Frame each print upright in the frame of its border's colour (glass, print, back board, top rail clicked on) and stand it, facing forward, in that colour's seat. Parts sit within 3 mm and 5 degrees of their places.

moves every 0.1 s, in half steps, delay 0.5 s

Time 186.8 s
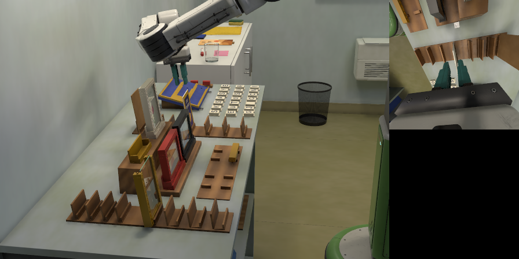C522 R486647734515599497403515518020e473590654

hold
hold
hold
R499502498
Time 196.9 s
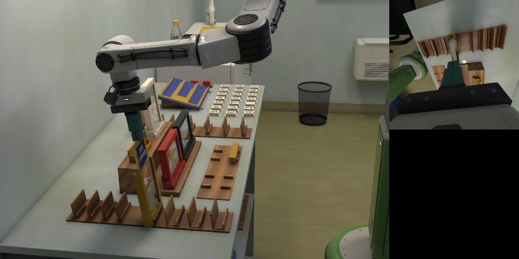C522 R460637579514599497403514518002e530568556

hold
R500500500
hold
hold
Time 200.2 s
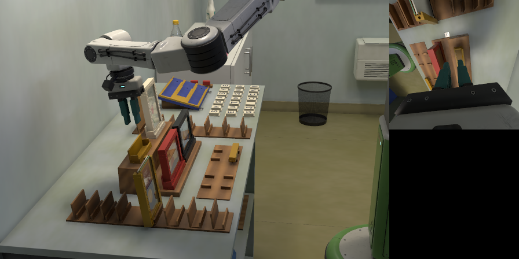C522 R451642626514599497403515518020e504577570

R477484607
R479484608
R481486608
R484490609e456490592
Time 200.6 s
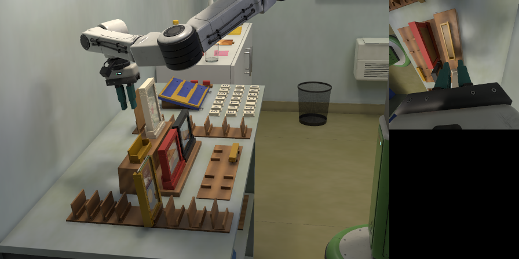C522 R446639649514599497403515518020e489578583

R484494611e461488594
R488500609e469492598
R493506610e478496598
R495510611e483498603
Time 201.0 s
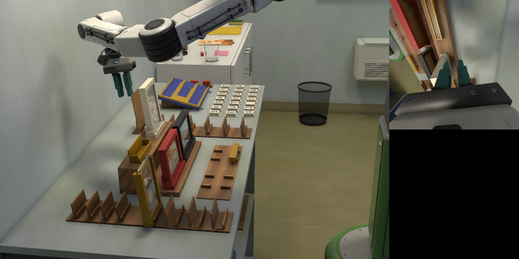C522 R441636672514599497403515518020e477577601

R499514610e490498602
R501518609e497498604
R501520609e503498610
R503526608e512498611
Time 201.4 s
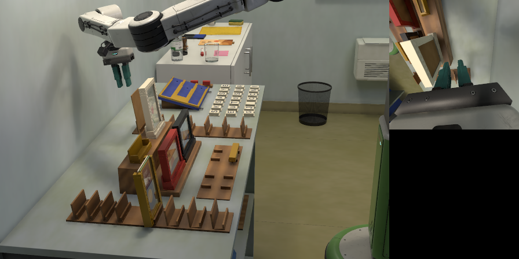C522 R438635696514599497403515518020e468575621

R506530605
R507538598
R507546587
R506552562
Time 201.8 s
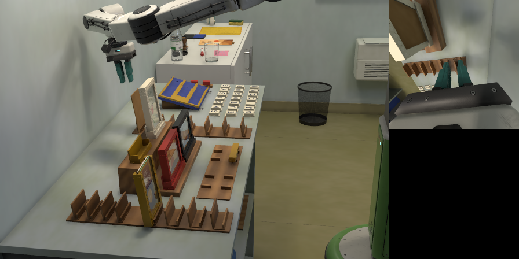C522 R437638716515599497403515518020e465574644

R508552538
R506546515
R504536505
R502528499
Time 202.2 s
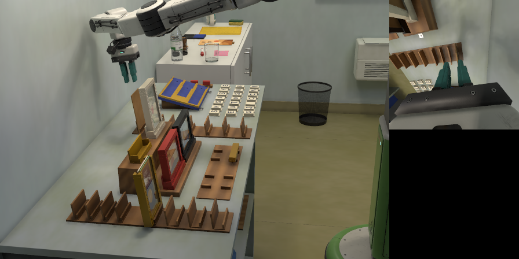C522 R439646741515599497403515518020e469574669

R502522499
R501512497
hold
hold
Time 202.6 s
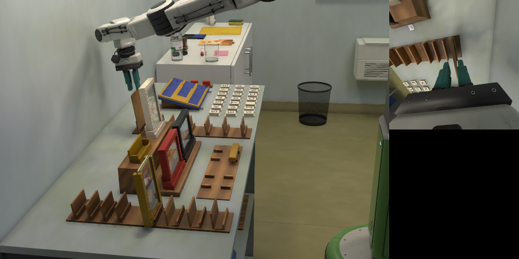C522 R440656748514599497403515518020e476577683

hold
R500498500500500500495
hold
R500498500500500500495
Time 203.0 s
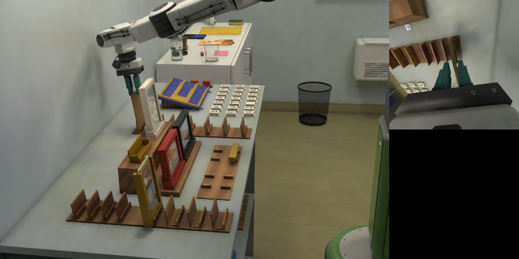C522 R440660748514599497403514518020e477579684

R500500500
hold
R500500500500500500495
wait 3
R502498499500500500497
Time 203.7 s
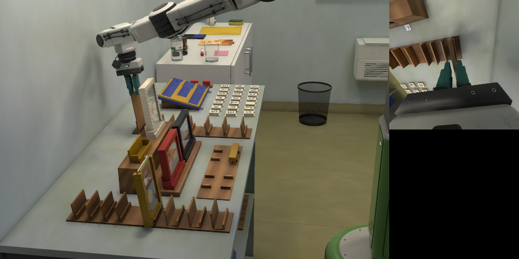C522 R440660748514599497403514518015e477579684

hold
R500500500500500500497
R500494500
R498486501
R496472501
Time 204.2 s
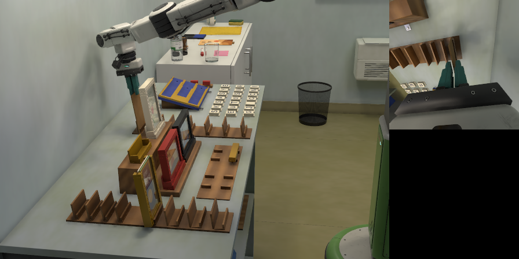C522 R440660748514599497403514518010e477579684

R494460502
R494460496500500500504
R498470488
R499476470e476494449
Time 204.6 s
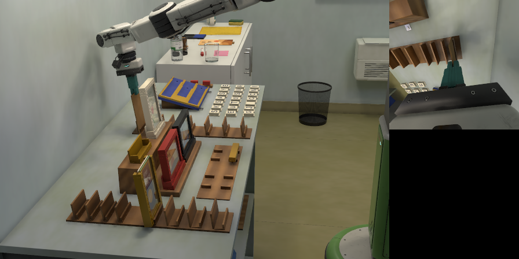C522 R440659748514599497403515518002e477578684

R502474448
R501468425
R504464409
R505462400e476500381
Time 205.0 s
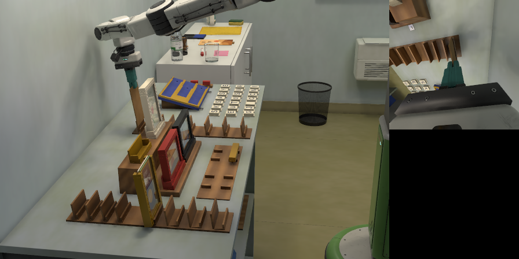C522 R439652748514599497403514518002e475576682

R505462395e483494382
R504462393
R504464393
R504464393
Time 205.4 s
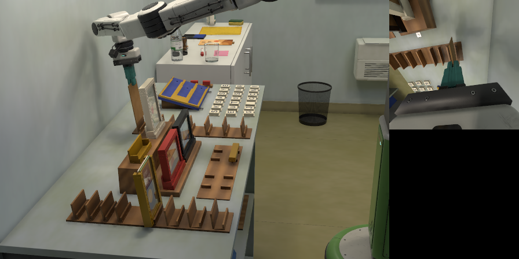C522 R439648740514599497403514518002e469576667

R504464393
R504464392e515486400
R503464394e519480403
R504464393
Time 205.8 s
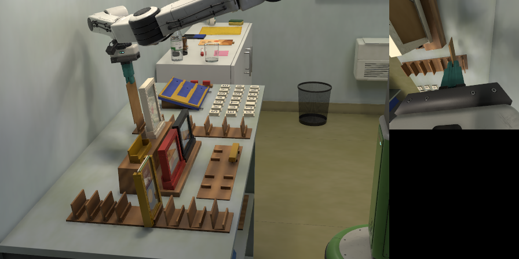C522 R440639716514599497403514518002e466576642

R504464393
R504464393500500500500
R503464394e536474416
R503466394e536452416
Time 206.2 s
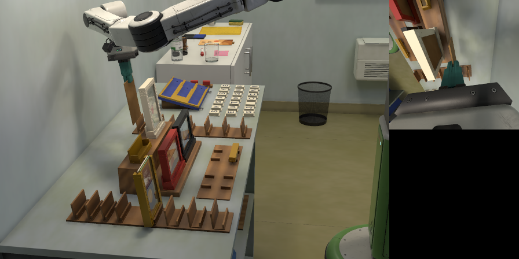C522 R442632693514599497403514518002e468574620

R504466393e542450418
R506466393e548464424
R506468393e553476431
R506470393e556474434
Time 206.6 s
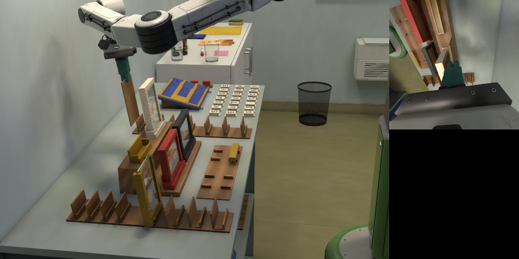C522 R443624671514599498403514518002e475572600

R508472392e558464437
R512476391
R514480392e567492447
R514484392e568502453
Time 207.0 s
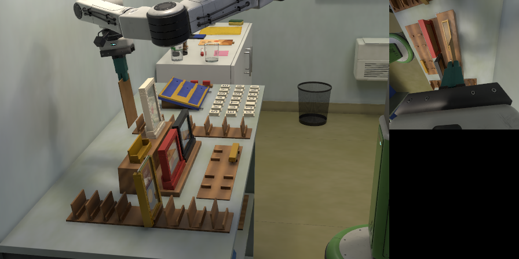C522 R444617648514599497403514518002e484563583

R514486392e564508461
R518490390e567500462
R520496390498500501500
R520506396e563482468
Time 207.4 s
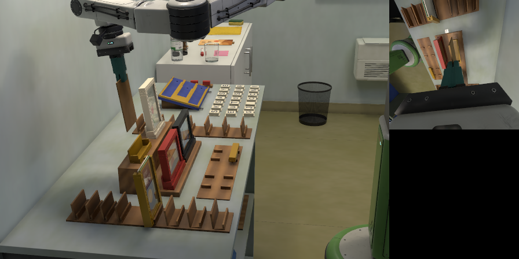C522 R446611625514599498403514518002e497557569

R519518409e555486475
R516528430
R513540455
R510540477
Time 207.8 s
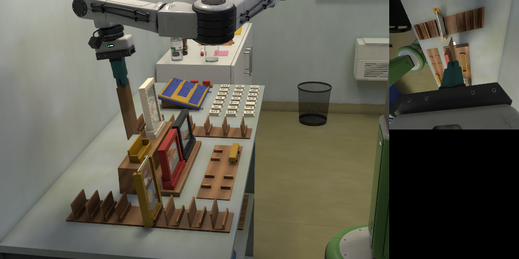C522 R450608602514599498403514518002e512558560

R507532491
R504518499
R501508502
hold
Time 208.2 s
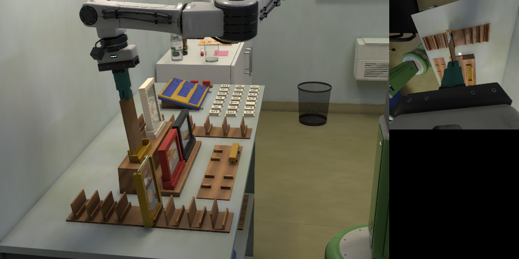C522 R454612583513599497403514518002e523556555

hold
R500498500
hold
hold
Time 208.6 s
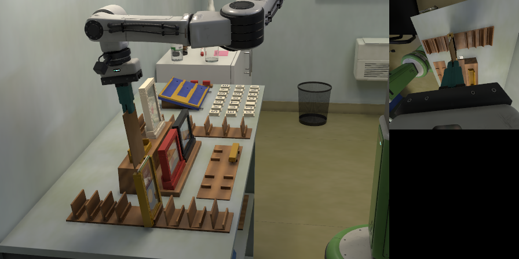C522 R455619579513599497403514518002e526560555

R503502501
R504506500
R504508500
R504508499
R502508499
R502510499
R502510499
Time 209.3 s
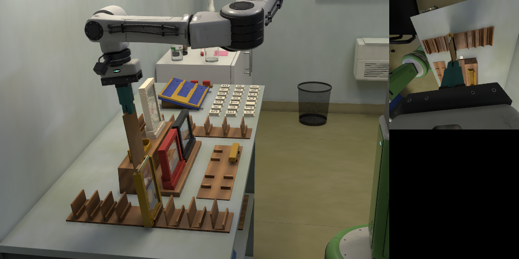C522 R455619580513599497403514518002e526560555

R502508499
hold
hold
hold
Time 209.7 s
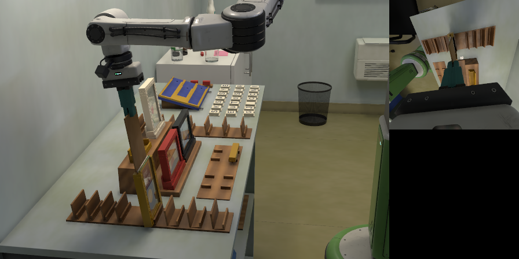C522 R456621579513599497403514518002e526561555

R503514501
R504534500
R508566499e510532505
R512590498e515544507
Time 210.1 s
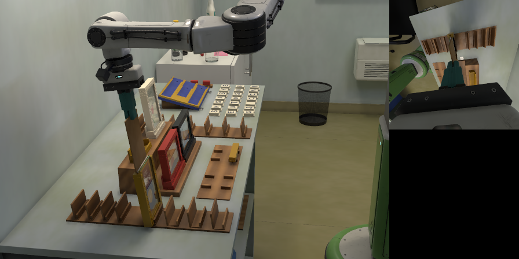C522 R456623579513599497403514518002e527562555

R515604499e512550510
R514602497e513550512
R512576498e511540511
R508548499e505522507
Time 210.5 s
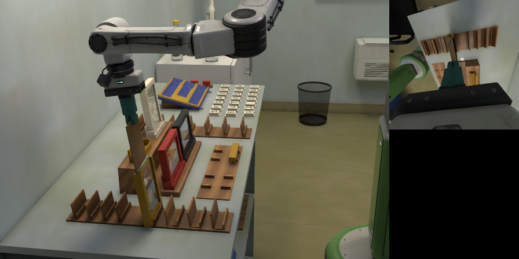C522 R457628579513599497403514518002e527564555

R504524499e503510503
R502512499
hold
hold
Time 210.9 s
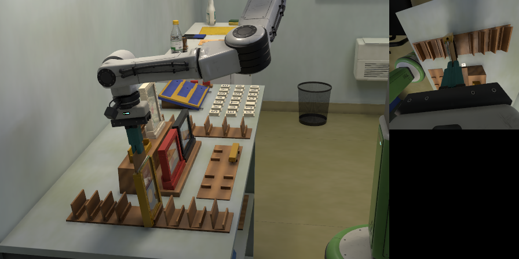C522 R460649579514599497403514518002e529574558

hold
R500500500
R500500500500500500540
R500500500500500500540
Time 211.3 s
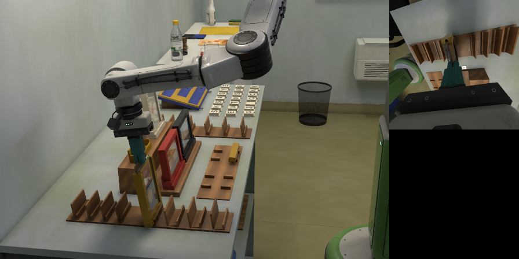C522 R461654579513599497403514518002e530578559

R500498500500500500540
R500498500500500500540
R501498502500500500540
hold
R500500500
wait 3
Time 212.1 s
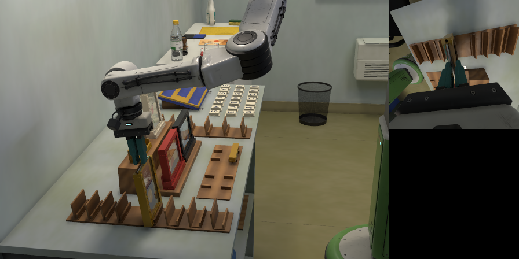C522 R460654579513599497403514518015e530578559

R500498500
R500488500
R499476503
R501462508
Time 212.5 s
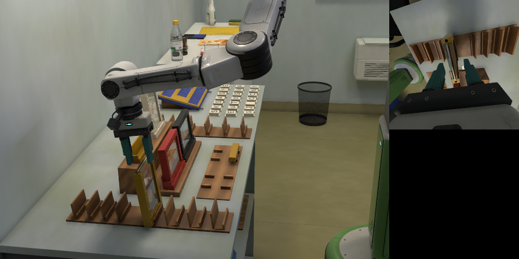C522 R460654579513599497403514518046e530578559

R505454519
R517454539
R530460561501500502500
R545480579
R556500590501500502500e515514501
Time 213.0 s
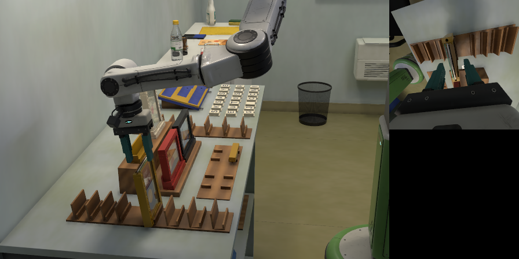C522 R460652579513599497403514518046e530577558

R562518594503500501500
R561528592503500501500
R560536591501500504500
R560542591501500504500
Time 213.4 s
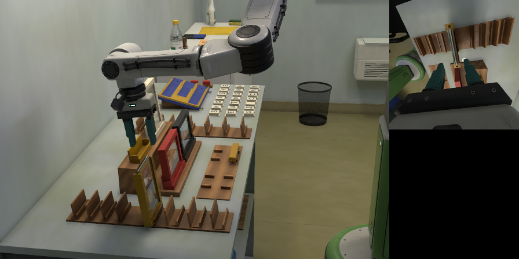C522 R464643587513599497403513518046e532574557

R561544588501500504500
R561546586501500504500
R559548587501500504500
R559548587502500506500
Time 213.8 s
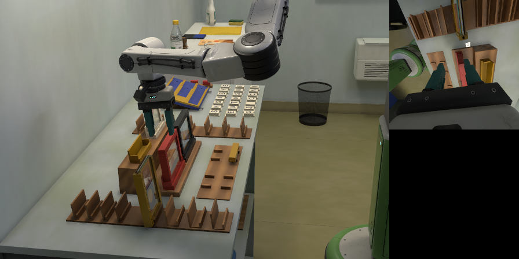C522 R476645606511599498402511518046e535579558

R559546587
R559546587501500504500
R561542588501500504500e501558547
R567538586501500504500e504558550
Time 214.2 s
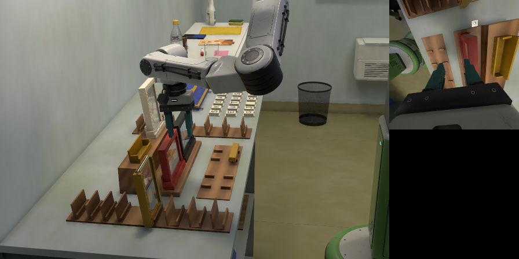C522 R488655625508600498402508518046e536590563

R574534581501500504500e503552548
R579532577501500504500e503548548
R579534573e506546549
R575538568501500502500e506542549
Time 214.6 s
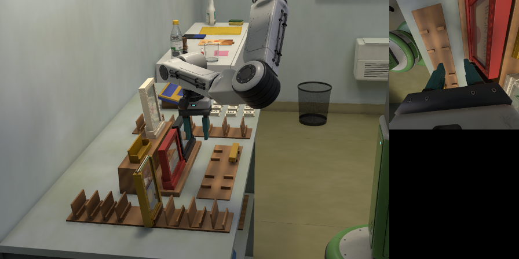C522 R500665644504600499402505518046e535601570

R561542554e495530543
R547544538e475516531
R527538520e477508517
R512526508
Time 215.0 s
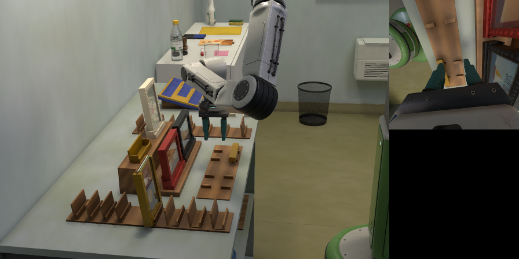C522 R515673661501600500402501518046e536612581

R503512503
hold
hold
hold
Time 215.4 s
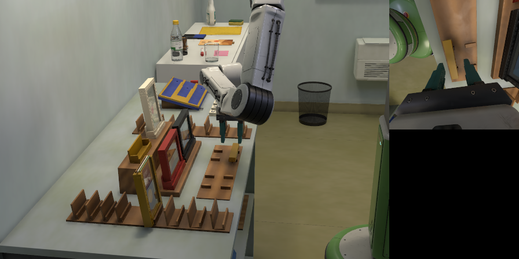C522 R528682673500600500402500518046e534619590

R500508500
R500520500
R500526500
R500526500
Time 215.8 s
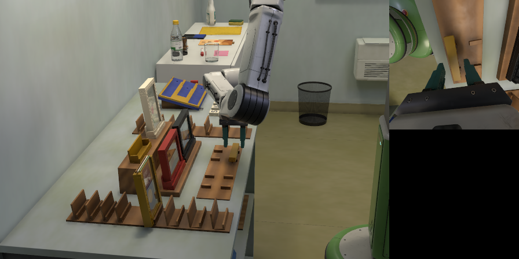C522 R530685674500600500402500518046e533620591

R500520500
R500514500
hold
hold
hold
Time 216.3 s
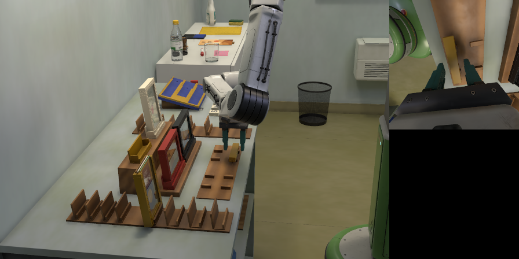C522 R530689674500600500402500518046e533620591

R500500500500502500460
R500500500500502500460
R500500500500500500460
hold
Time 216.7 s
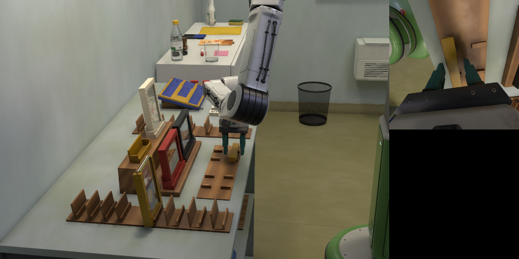C522 R530692674500600500402500518046e533620592

hold
R500498500500500500461
hold
hold
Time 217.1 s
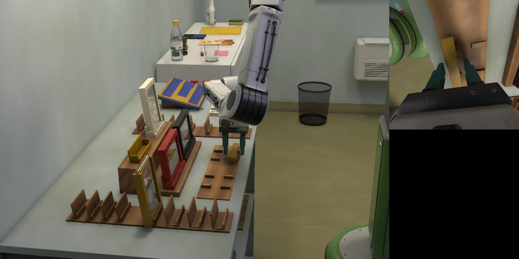C522 R530692674500600500402500519046e533620592

hold
hold
R502496499
R502486499
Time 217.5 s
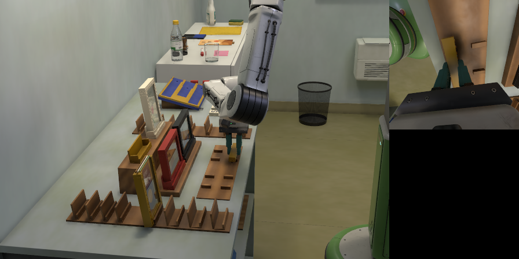C522 R530692674500600500402500519022e533620592

R498476494
R491474488
R482470475
R468462456
R455454438e498452443
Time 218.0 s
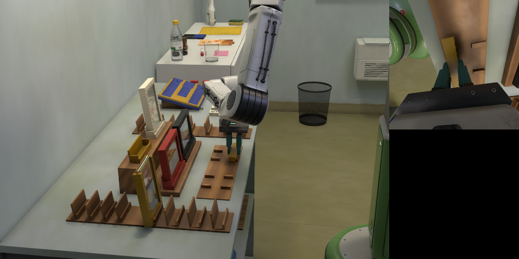C522 R530691674500600500402500519021e533620592

R446448426499500498500e501440435
R443446419e500432434
R441446418499500496500e500428434
R440448416499500496500e503426439
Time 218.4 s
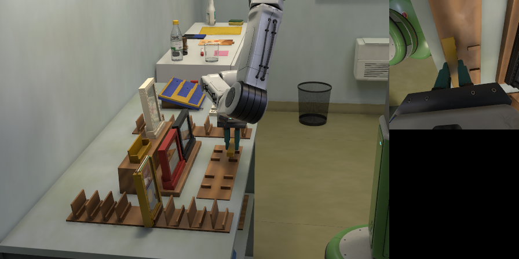C522 R527685670500600500402500519021e531617588

R440448416499500496500e505422445
R442448415499500496500e509422450
R442448415500500494500e509424456
R440450416
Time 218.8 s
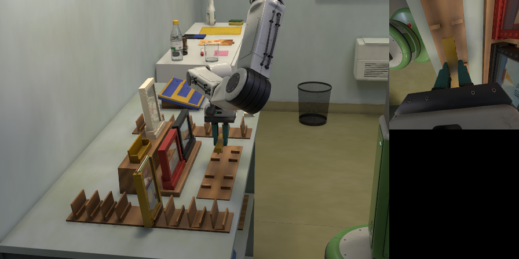C522 R516674654502600500402502519021e531605575

R440450416499500496500
R442450415498500494500
R440450416
R440450416499500496500
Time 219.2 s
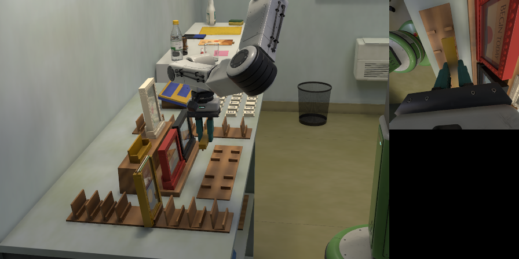C522 R504663636505600499402505519021e532589563

R439450414499500496500
R439454412499500496500
R440462409499500496500
R441478411
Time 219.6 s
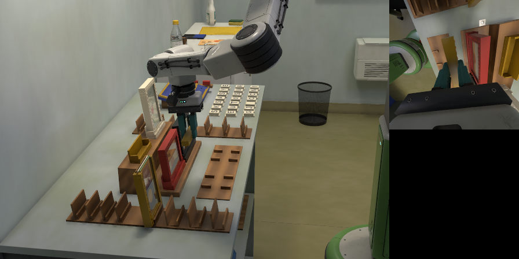C522 R491652618509600499402509519021e534573556

R443496412499498498500
R453516422
R466532438497500499500
R478538459
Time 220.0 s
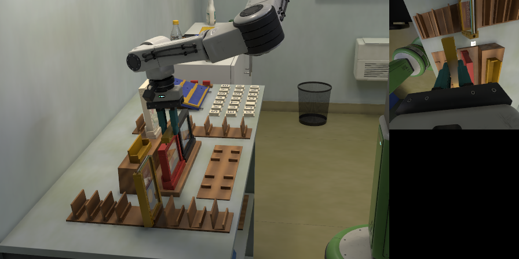C522 R479642599512599498402512519021e535562553

R490534478
R499522492
hold
hold
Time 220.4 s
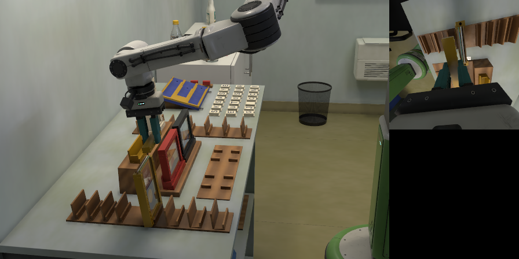C522 R468643582514599498403514518021e533560553

hold
R491502504
R479506508
R478508509
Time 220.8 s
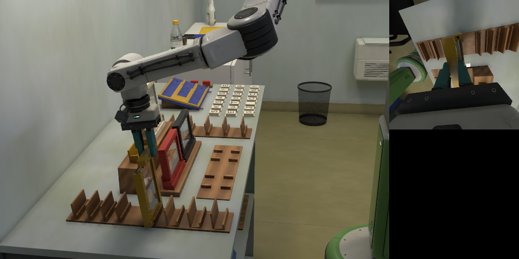C522 R466649578514599497403514518021e532564554

R482508505
R490508502
R496508501
R500508500
R502508499e500498500
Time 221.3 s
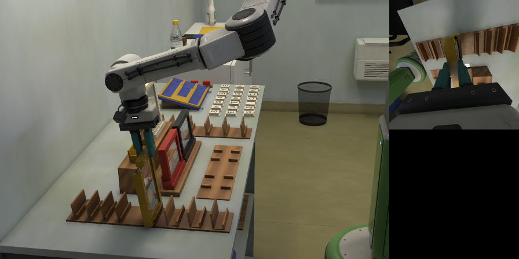C522 R464650578514599497403514518021e530564555

R503508501
R503508501
R502506499
R502504499
